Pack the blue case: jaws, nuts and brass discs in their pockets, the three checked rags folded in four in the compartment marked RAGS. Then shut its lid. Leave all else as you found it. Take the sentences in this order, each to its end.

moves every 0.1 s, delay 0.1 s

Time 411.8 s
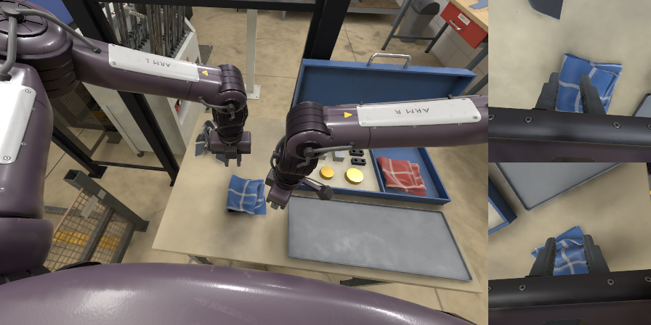C556 R523636309497600501458500409035e592539293 L488637341500600499600500500028e428533313 E507556

R505497501498491498500 L492497500501500500500
R504497500499494499500 L494498499
R502498500500496499500 L495498499
R501499500
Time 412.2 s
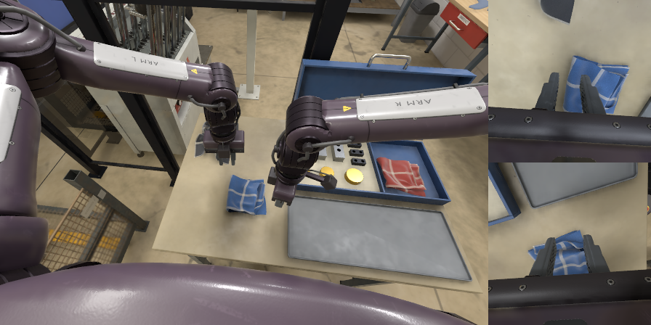C556 R525635310499600499470499405035e591537293 L485637342500600500600500500028e425532312 E507556

R500499499500499500500
hold
hold
hold
hold
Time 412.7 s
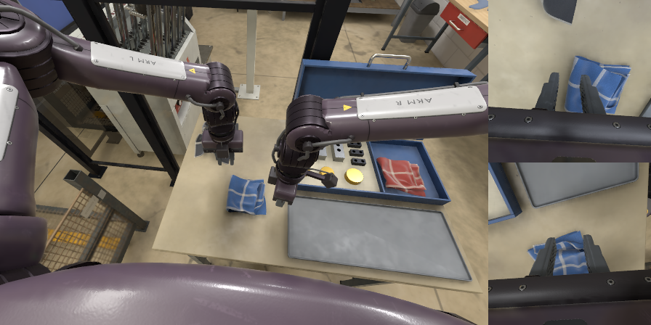C556 R525635310500600499471499404035e591537293 L485637342500600500600500500028e425532312 E507556

R499500500500498500500 L498499500500499500500
R497500501500496500500 L495499500500497500500
R494501501500493500500 L491498500500494500500
R492501503500490499504 L489497501500492500500
R490502504500487499500 L486497502500490500500
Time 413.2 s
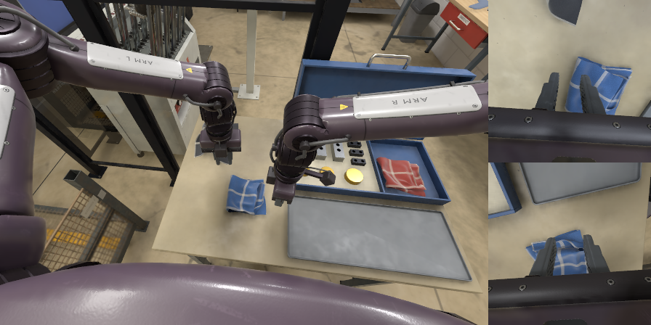C556 R524635311500600498479498402035e588537294 L482636342500600500600500507028e422532311 E507556

R489502505500485500500 L483497502500489500500
R488502505500484500500 L482496502500488500500e490498496
R488502505500483499505 L483495502500487500500
R489502505500483499500 L483496503501487500500
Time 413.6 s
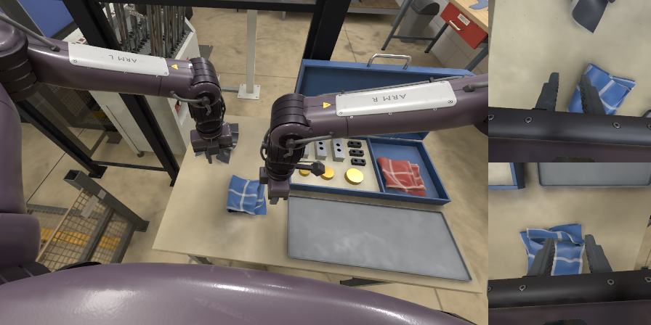C556 R519636313501600498503498400040e581537297 L475635344500600500597500524028e416532309 E507556

R489502505500483500497 L483496503500488500500
R488502505500483500500 L483496502500488500500
R488503505500483499500e482496505 L483496502500487501500
R488503505501484499507e482496504 L482496502500487501500
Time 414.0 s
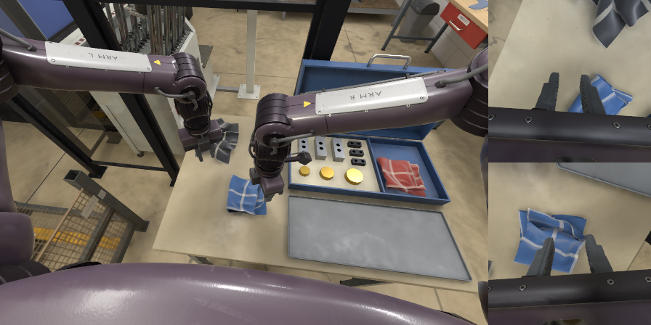C556 R513638316503600498529497404040e574536299 L467634345500600500591500543028e411532307 E507556

R489502505501484500500e484498503 L482496503500488500500
R489503505500483500500 L483496503500488500500
R489503505500483500500 L485496504500487500500
R488505504499484500500 L489497504500488500500
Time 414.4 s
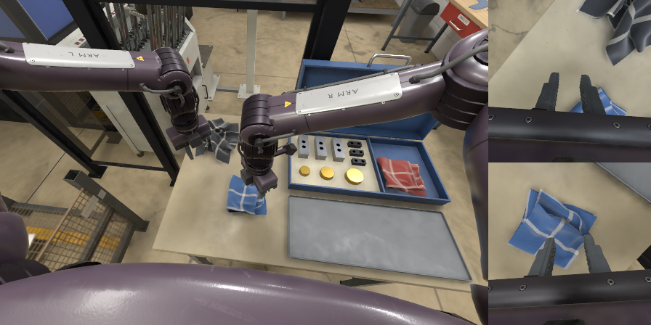C556 R508639319504600499553497415037e567535301 L459632347500600500580500559028e406533304 E507556

R488505504499484499500 L493498504500489500500
R488506503499483499500 L494498504500489500500
R488506503499483500500 L494498504500488501500
R488506503499484500500 L494498504500488501500
